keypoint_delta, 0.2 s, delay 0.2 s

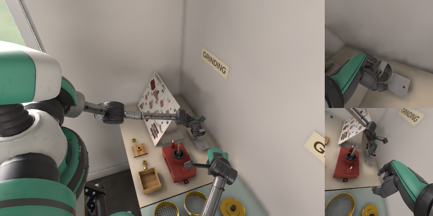R 183 687 455, 4 99 17, 18 -17 97, 24, tips 15 19 124, 16 74 125, 6 43 74, -10 40 66, -21 39 59. L 193 829 780, 30 95 -12, -38 0 -93, 52, tips 15 -2 125, 15 -93 126, 6 -44 65, -10 -42 58, -22 -41 53. Base. Camera 906, -1 64 77, 100 2 0

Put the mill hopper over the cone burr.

R475511491499502498503499506t500500500i500500500m500500500r500500500l500500500 L490477481507499514495499486t501479500i501518501m500499498r500499498l500500499
